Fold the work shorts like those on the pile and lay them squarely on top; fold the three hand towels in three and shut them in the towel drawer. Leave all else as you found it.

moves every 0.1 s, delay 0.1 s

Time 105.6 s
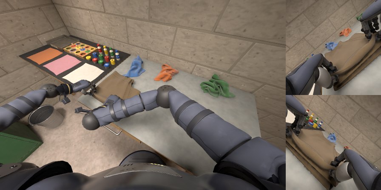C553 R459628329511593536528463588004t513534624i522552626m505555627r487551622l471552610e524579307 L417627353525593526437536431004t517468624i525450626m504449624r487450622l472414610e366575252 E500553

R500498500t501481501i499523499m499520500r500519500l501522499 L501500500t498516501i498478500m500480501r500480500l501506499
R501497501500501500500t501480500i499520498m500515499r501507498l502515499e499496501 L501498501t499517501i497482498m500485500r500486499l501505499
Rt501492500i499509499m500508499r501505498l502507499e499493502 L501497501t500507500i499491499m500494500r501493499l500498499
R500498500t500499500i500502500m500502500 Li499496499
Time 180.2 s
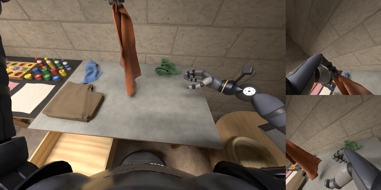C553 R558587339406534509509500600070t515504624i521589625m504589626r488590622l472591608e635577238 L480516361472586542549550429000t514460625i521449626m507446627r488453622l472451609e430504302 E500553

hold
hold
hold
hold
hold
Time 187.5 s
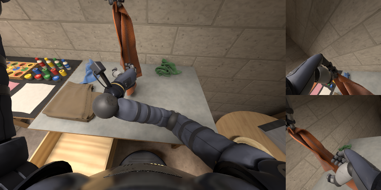C553 R476569341457524587590500544038t515520624i521573625m504573625r488574622l472576609e536607294 L480517361472586542549550429000t514460625i521449626m507446627r488453622l472451609e430504302 E500553

R494503513e506487514
R495503513e505487513
R495503513e504489510
R495502512e503491508
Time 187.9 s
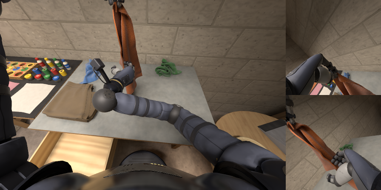C553 R474570346457524587590500544038t515520624i521573625m504573625r488574622l472576609e537602299 L480517361472586542549550429000t514460625i521449626m507446627r488453622l472451609e430504302 E500553

R496502509e503492506
R498501506e503494505
R499501503e502497503
hold
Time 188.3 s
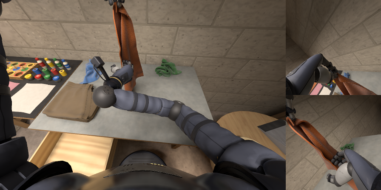C553 R472571350457524587590500544038t515520624i521573625m504573625r488574622l472576609e539599301 L480517361472586542549550429000t514460625i521449626m507446627r488453622l472451609e430504302 E500553

hold
hold
hold
hold
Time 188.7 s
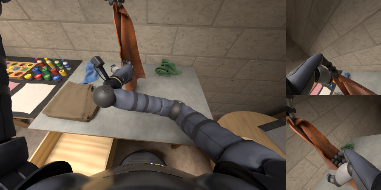C553 R472571350457524587590500544038t515520624i521573625m504573625r488574622l472576609e539599302 L480517361472586542549550429000t514460625i521449626m507446627r488453622l472451609e430504302 E500553

hold
hold
hold
Rt500503500i500498500m500496500r500496500l500497500
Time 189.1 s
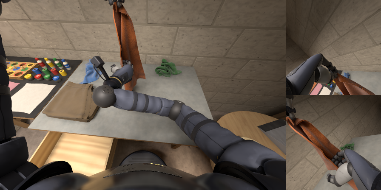C553 R472571350457524587590500544038t515520624i521573625m504573625r488574622l472576609e539599302 L480517361472586542549550429000t514460625i521449626m507446627r488453622l472451609e430504302 E500553

Rt500504500i500496500m500495500r500495500l500495500
Rt500504500m500495500r500495500e503495504
Rt500504500i500496500m500495500r500495500l500495500
Ri500496500m500495500r500495500l500495500
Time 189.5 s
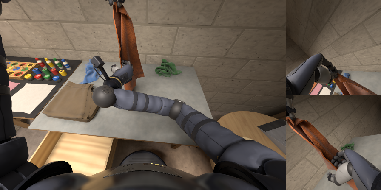C553 R472571350457524587590500544028t515525624i521569625m504567625r488567622l472571609e539597303 L480517361472586542549550429000t514460625i521449626m507446627r488453622l472451609e430504302 E500553

R500500500t500503500i500496500m500495499r500495500l500495500
Rt500503500i500496500m500495500r500495500l500494500
Rt500504500i500496500m500495500r500495500l500494500
Rt500504500i500496500m500495500r500494500l500494500
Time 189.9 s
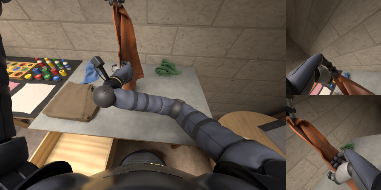C553 R472571350457524587590500544020t515528624i521564625m504561625r488562622l472564609e539597303 L480517361472586542549550429000t514460625i521449626m507446627r488453622l472451609e430504302 E500553

Rt500504500i500496500m500495500r500494500l500494500
Rt500504500i500496500m500495500r500494500l500494500
Rt500504500i500496500m500495500r500494500l501494500
Rt500504500i500496500m500495500r500494500l501494500
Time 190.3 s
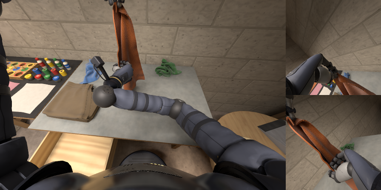C553 R472571350457524587590500544009t515533624i521559625m504555625r488554622l472556610e539597303 L480517361472586542549550429000t514460625i521449626m507446627r488453622l472451609e430504302 E500553

Rt500504500i500496500m500495500r500494500l500494500
R500500500t500504500i500495500m500495500
Rt500505500i500495500m500495500
Rt500506500i500495500
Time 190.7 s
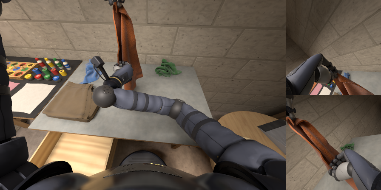C553 R472571350457524587590500544001t515536625i521554626m504549626r488547622l472550610e539597303 L480517361472586542549550429000t514460625i521449626m507446627r488453622l472451609e430504302 E500553

Rt500507499i500494499
Rt500503499i500493498
Rt501517495i499491497m501494497
Rt503529488i498486494m501491495
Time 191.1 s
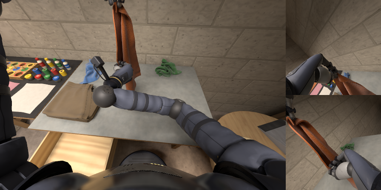C553 R472571350457524587590500544000t515535626i522552626m504549627r488547622l472550610e539597303 L480517361472586542549550429000t514460625i521449626m507446627r488453622l472451609e430504302 E500553

Rt505539481i497480491m501488493
hold
Re502497503
R500500501
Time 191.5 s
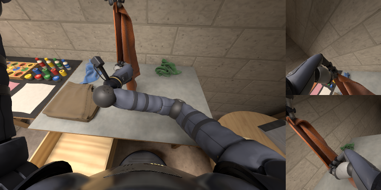C553 R472571350457524587590500544000t515539625i522552626m506549627r488547622l472550610e539597303 L480517361472586542549550429000t514460625i521449626m507446627r488453622l472451609e430504302 E500553

Re503493506
R500500501i497480490
Re504493505
R501500501
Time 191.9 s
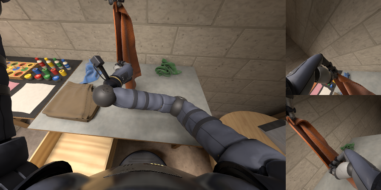C553 R472571350457524587590500545000t515539625i522552626m506549627r488547622l472550610e540595305 L480516361472586542549550429000t514460625i521449626m507446627r488453622l472451609e430504301 E500553

hold
hold
R500500501
hold
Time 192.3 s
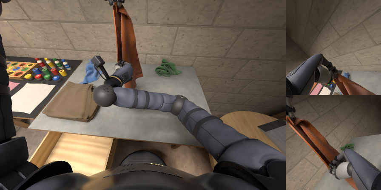C553 R472571351457524587590500544000t515540625i523552626m506549627r488547622l472550610e541594305 L480517361472586542549550429000t514460625i521449626m507446627r488453622l472451609e430504302 E500553

R500500501e502496503
R500500501e503494504
Re502495503
R500500501
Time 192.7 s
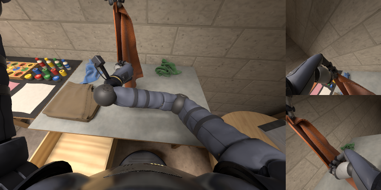C553 R472571351457524587590500544000t515540625i523552626m506549627r488547622l472550610e541592306 L480517361472586542549550429000t514460625i521449626m507446627r488453622l472451609e430504302 E500553

hold
hold
hold
hold
hold
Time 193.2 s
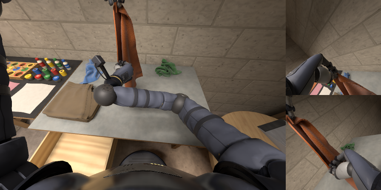C553 R472571352457524587590500544000t515540625i523552626m506549627r488547622l472550610e542592307 L480517361472586542549550429000t514460625i521449626m507446627r488453622l472451609e430504302 E500553

hold
R503500500501497501500e510499503 L500500500e500497497
R507500500503493502500e522498505 L500500500500501500500e499495495
R512500500504489504500e534497506 L501500500500502500500e498494495
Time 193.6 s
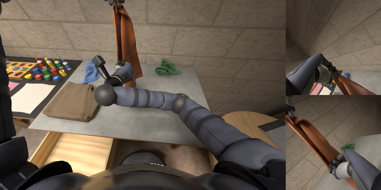C553 R473571352454523586588500547000t515540625i523552626m506548627r488547622l472550610e546592308 L480517361472586542549550428000t514460625i521449626m507446627r488453622l472451609e430502301 E500553

R515500501505487505500e542500503 L502500500500502500500e498494495
R517500502506485505500e548503499 L502501500500502500500e498495495
R519501502506484505500e553504495 L501501500500503500500e497495495
R520500502506483505500 L501501501500503500500e497495495
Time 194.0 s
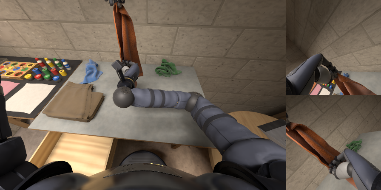C553 R477571352439514578579502561000t515540624i523552626m506548627r488547622l472550610e560592308 L481517361473586542546550427000t514460625i521449626m507446627r488453622l472451609e429501299 E500553

R521499502507483506500 L501501501500503500500e498495496
R522499502506483505500 L502502500499503500500e497496496
R522499503504483504500 L502501500500504500500e496496495
R521499503502484502500 L501501500500504500500e496496495
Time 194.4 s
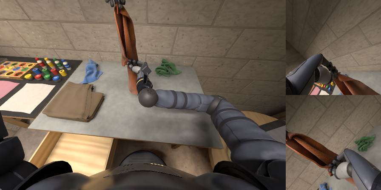C553 R487570352419502559559500581000t515540624i523552626m506548627r488547622l472550610e589591301 L481518361475587543542550424000t514460625i521449626m507446627r488453622l472451609e427498297 E500553

R516497502502485501500e544468491 L501501500500504500500e495497496
R517497503501486500500e543439499 L501501500500504500500e495498496
R523497506500485500500e544439491 L501502500500505500500e494500497
R529497508499483500500e543460477 L502502500500506499500
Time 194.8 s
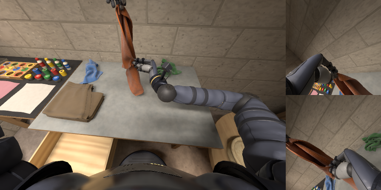C553 R493570353409499542542499591000t515541624i523552626m506548627r488547622l472550610e603577299 L482518362477587545538550422000t514460625i521449626m507446627r488453622l472451609e426497295 E500553

R529496507500481499500e537475472 L503502500500506500500
R528495506500482498500m499489493e529481474 L503502500500506500500
R525495505501485495500e521479480 L503502500500506500500
R522493504503489490500e516470485 L502502500500506500500
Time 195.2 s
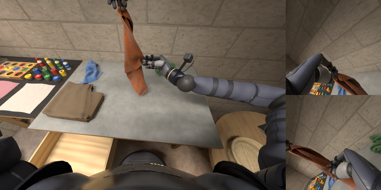C553 R504568355402500518518500598000t515541624i523552626m506548626r488547622l472550610e618564289 L483520362481587546531550419000t514460625i521449626m507446627r488453622l472451609e422498295 E500553

R520492503504493486500e512461489 L502502500500506500500
R519490502505496483500e508454489 L502502500500505500500
R519489501506497482500e504449489 L503502500500505500500
R518488501506497482500 L503502500500505500500
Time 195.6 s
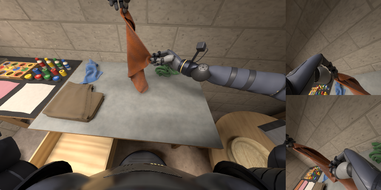C553 R514564355402521507505491600000t514541624i523552626m504548626r488547622l472550610e624543282 L485520362486587548524550417000t514460625i521449626m507446627r488453622l472451609e420500295 E500553

R517487502506497482500 L503502500500505499500
R516487501506497482500 L503502501500505500500
R516486501506497482500 L503502501500505500500
R516485501505497482500 L503502500500505500500e495508504
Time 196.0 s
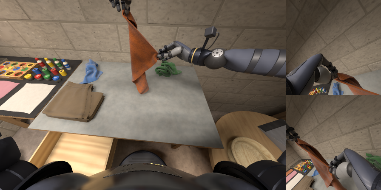C553 R521561356409542505498484599000t514541624i523552626m504548626r488547622l472550610e623529278 L486522363489587549518550415000t514460625i521449626m507446627r488453622l472451609e418501296 E500553

R516484500505497482500e490463485 L503502499500505500500
R515483500506497481500 L503502500500505500500
R516483500507499482500 L504501500500505500500
R515483499508501484500e494477483 L504502499500506500500
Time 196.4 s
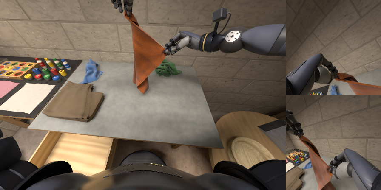C553 R529555356423564506489477597000t514541624i523552626m504548626r488547622l472550610e620512272 L488523363493587549512550414000t514460625i522449626m507446627r488453622l472451609e416503297 E500553

R514483499508503486500e499487484 L504502498500506500500
R513483499508504487500e501492486 L503502499500505500500
R513481499509505488500e501492485 L504502500500505500500
R514477500511506487500e501492484 L504503500500505500500
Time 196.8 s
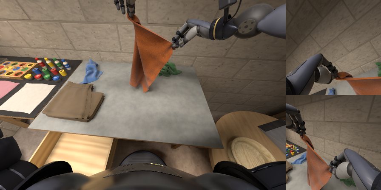C553 R535548356439577517486469594000t514541624i523552626m504548626r488547622l472550610e618505265 L490524362497587550505550413000t514460625i522449626m507446627r488453622l472451609e414505297 E500553

R514474499512506486500e503495485 L504503499500506500500
R514471498512506486500e505501488 L504503499500506500500
R514471499511506487500e507506492 L505503499500506500500
R513473500510505487500e507508496 L505503500500505500500
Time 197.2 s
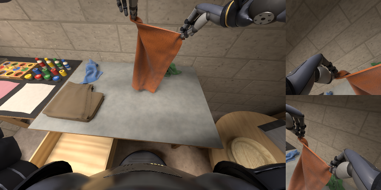C553 R543536357460584537487455588000t515541624i523552626m504548626r488547622l472550610e620504258 L493525362502587550498550413000t515460625i522449626m507446627r488453622l472451609e413507298 E500553

R511476500509505489500e506508499 L504502500500504500500
R509481500507504492500e505507500 L502502500500503500500
R506488499504502495500e504506501 L500502500500502500500
R503494499 L499501500500501501500
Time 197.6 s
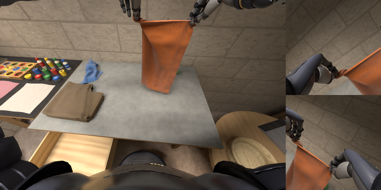C553 R547528357473583548486447584000t515541624i523552626m504548626r488547622l472550610e622506258 L495526362505587550493550414000t515460625i522449626m507446627r488453622l472451609e412508298 E500553

R502498500500500499500
hold
hold
R501500500500500500500
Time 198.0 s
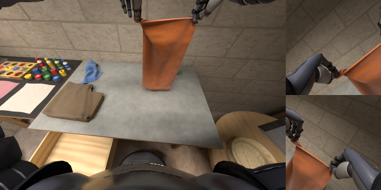C553 R547526357476583549485446583000t515541624i523552626m504548626r488547622l472550610e622507258 L495526362505587550492550414000t515460625i522449626m507446627r488453622l472451609e412508298 E500553

hold
hold
hold
hold
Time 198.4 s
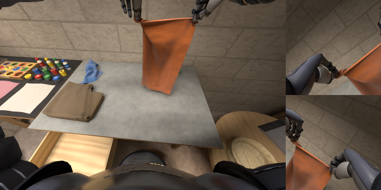C553 R548526357476583550485446583000t515541624i523552626m504548626r488547622l472550610e622507258 L495526362505587550492550414000t515460625i522449626m507446627r488453622l472451609e412508298 E500553

hold
hold
hold
hold
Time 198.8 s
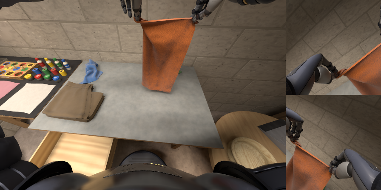C553 R548526357476583550485446583000t515541624i523552626m504548626r488547622l472550610e622507258 L495526362505587550492550414000t515460625i522449626m507446627r488453622l472451609e412508298 E500553

hold
hold
hold
hold
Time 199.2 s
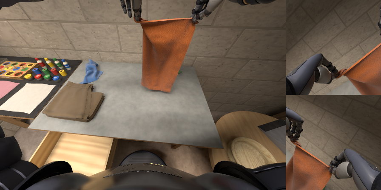C553 R548526357476583550485446583000t515541624i523552626m504548625r488547622l472550610e622507258 L495526362505587550492550414000t515460625i522449626m507446627r488453622l472451609e412508298 E500553

hold
hold
hold
hold
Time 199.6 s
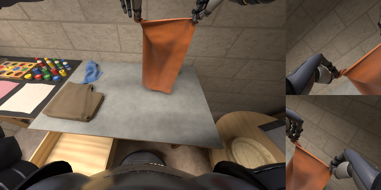C553 R548526357476583550485446583000t515541624i523552626m504548625r488547622l472550610e622507258 L495526362505587550492550414000t515460625i522449626m507446627r488453622l472451609e412508298 E500553

hold
hold
hold
hold
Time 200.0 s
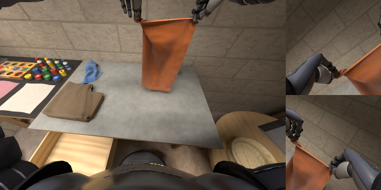C553 R548526357476583550485446583000t515541624i523552626m504548625r488547622l472550610e622507258 L495526362505587550492550414000t515460625i522449626m507446627r488453622l472451609e412508298 E500553

hold
hold
hold
hold
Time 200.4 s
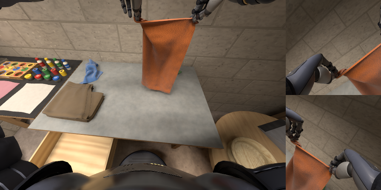C553 R548526357476583550485446583000t515541624i523552626m504548625r488547622l472550610e622507258 L495526362505587550492550414000t515460625i522449626m507446627r488453622l472451609e412508298 E500553

hold
hold
hold
hold
